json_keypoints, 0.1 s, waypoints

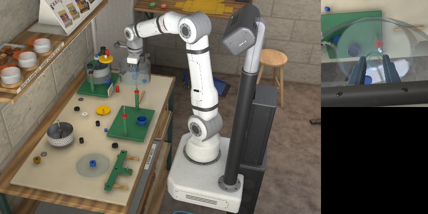R 437 -233 249, 1 -1 -100, 7 -100 1, 29. Base. Camera -58 1166 1166, 20 -77 -60, -96 -26 1
{"arm": {"points": [435.9, -231.2, 369.0, 435.2, -208.1, 248.7, 438.5, -257.3, 249.3]}, "base": [0.0, 0.0, 0.000]}

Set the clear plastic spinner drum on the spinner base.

{"arm": {"points": [432.2, -174.5, 365.2, 426.7, -156.6, 245.0, 439.0, -194.0, 245.4]}}
